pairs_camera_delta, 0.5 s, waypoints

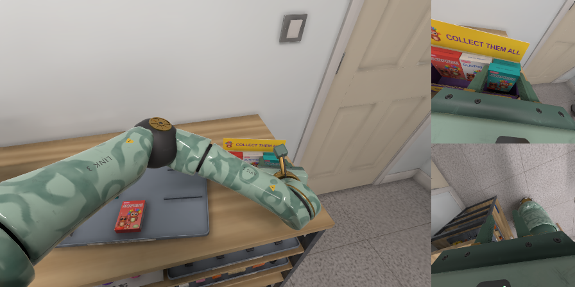R 460 213 379, 0 75 66, 8 66 -75, 39. L 167 56 590, 7 -29 95, 100 5 -6, 58. Base. Head 22 41. Camera 507, 0 -75 -66

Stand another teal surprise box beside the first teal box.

R: position x=+0 y=+0 z=+0 rotation rx=-0.1 ry=-0.5 rz=-0.6 | L: position x=+6 y=+6 z=+8 rotation rx=-0.8 ry=+0.1 rz=+0.4 grip=-3 | base forward=+0 left=+0 turn_left=-0.1
